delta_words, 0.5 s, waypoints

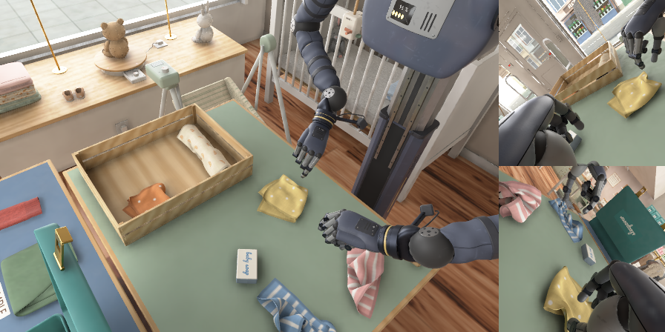R 186 734 686, -30 93 -20, -30 -28 -91, 13, tips 15 27 124, 15 67 125, 6 44 73, -10 40 65, -21 39 59. L 216 686 435, -31 93 21, 76 38 -54, 30, tips 15 -16 124, 15 -78 125, 7 -44 75, -10 -40 66, -22 -40 59. Base. Camera 1604, 2 72 69, 100 -3 0

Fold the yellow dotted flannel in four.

R right 18 down 13 near 1 tipnear 2 ccw 26 tipleft 19 open 5t499497500i499503500m500500501r500500500l500500500 L right 0 open 1t500500500m500500500l500500500 B500500500
